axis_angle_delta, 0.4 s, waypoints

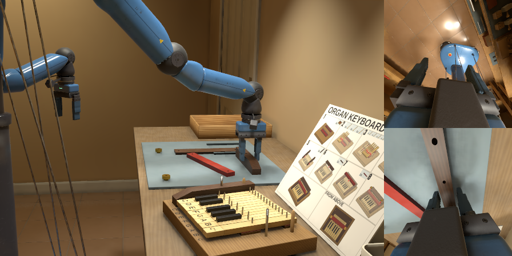R 562 -472 894, 0 0 -100, 69 -73 0, 42. L 345 216 985, 0 0 -100, 0 -100 0, 94. Base. Camera -713 -1118 1300, 80 56 -21, 58 -82 2

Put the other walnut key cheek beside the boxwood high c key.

right position: 0.0 0.0 0.0; gripper: 0.0
left position: 0.0 0.0 0.0
base: 0.0 0.0 0.0
